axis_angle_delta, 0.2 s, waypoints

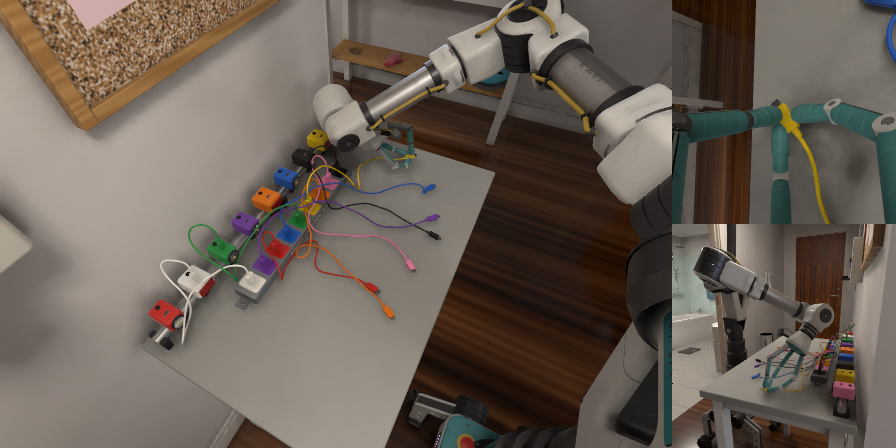R 484 -534 21, -43 -56 -71, 44 56 -71, 8, tips 0 -8 197, 10 8 198, -10 2 198. Base. Camera 277 201 681, 32 -53 -79, -88 -47 -4

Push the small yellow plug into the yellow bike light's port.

position: 1.1 0.5 1.1; rotation: 0.75 -0.55 0.37 8.9; gripper: 0.0; thumb: 0.0 0.3 -0.1; index: -1.1 -0.8 -0.5; middle: 1.2 -0.4 -0.4
base: 0.0 0.0 0.0
